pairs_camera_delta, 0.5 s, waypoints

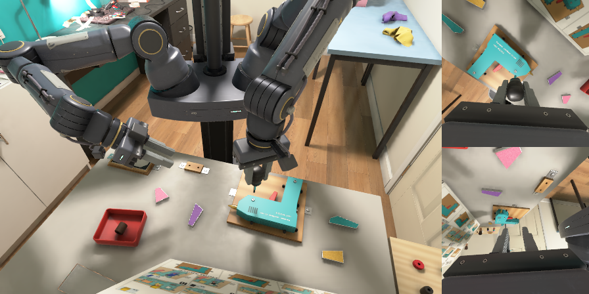R -130 26 626, 80 40 45, -5 -70 71, 30. L 86 71 604, 1 69 72, -95 23 -21, 31. Base. Camera 616, -2 -72 -70

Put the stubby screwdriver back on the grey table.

R: position x=+0 y=+0 z=+0 rotation rx=+0.0 ry=+0.0 rz=+0.0 | L: position x=-38 y=-21 z=-1 rotation rx=+1.9 ry=-36.1 rz=-23.2 grip=-31 | base forward=+0 left=+0 turn_left=+0.0
